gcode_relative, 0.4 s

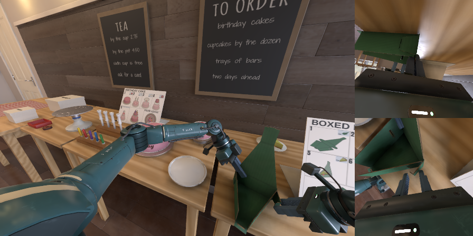R 476 -106 34, 25 53 -81, 91 -42 1, 27. L 529 12 55, -10 -69 -72, 99 -14 -1, 2. Base. Head 32 23. Camera 108 49 431, 78 49 -39, 53 -85 0

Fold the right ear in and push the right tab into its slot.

T1 G91 G1 X1.7 Y6.1 Z0.6 A-0.1 B0.2 C-5.5 S18.3
T2 G91 G1 X0.0 Y0.0 Z0.0 A0.0 B0.0 C0.0 S4.6
